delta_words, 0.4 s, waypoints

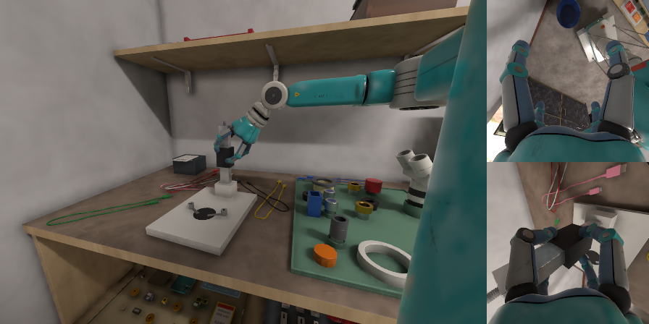R -52 110 538, -63 74 23, 25 47 -84, 48, tips 0 -30 123, 31 0 123, 0 31 122, -31 0 123. L -423 -129 -126, 3 100 -3, 43 2 90, 126, tips 0 73 123, 73 0 123, 0 -73 123, -73 0 123. Base. Head -49 14. Camera 268, 0 25 97, 100 0 0

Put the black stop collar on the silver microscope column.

R right 1 down 48 near 1 close 15t500517494i477500491m500477491r523500491 L right 0 B500500500 E501500
